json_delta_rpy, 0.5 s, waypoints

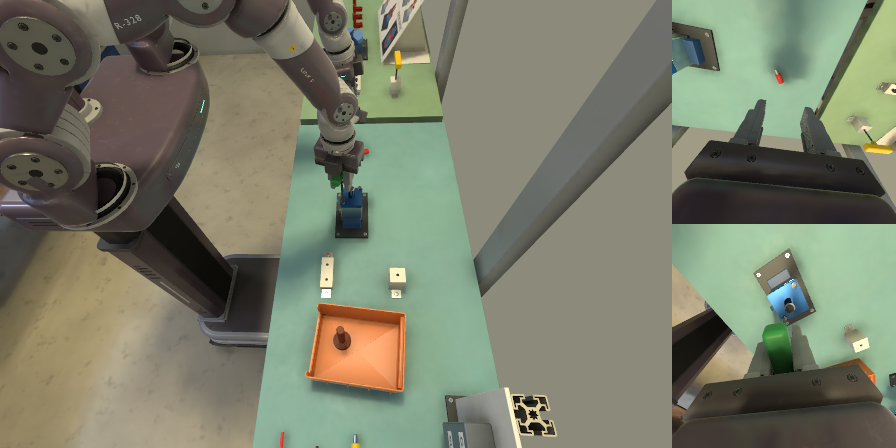R 440 -5 1019, 0 0 -100, 95 -32 0, 24. L 463 258 1048, 19 3 -98, 1 100 3, 50. Base. Camera 479 -482 1602, -7 53 -85, 100 4 -6

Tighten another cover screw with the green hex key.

{"right": {"position": {"x": 8.3, "y": 8.4, "z": 39.6}, "rotation": {"roll": 0.0, "pitch": 0.4, "yaw": 15.0}, "grip": 0.00}, "left": {"position": {"x": -0.6, "y": 0.0, "z": -0.5}, "rotation": {"roll": -0.1, "pitch": 0.4, "yaw": 0.2}}, "base": {"forward": -0.5, "left": 0.0, "turn_left": 0.0}}
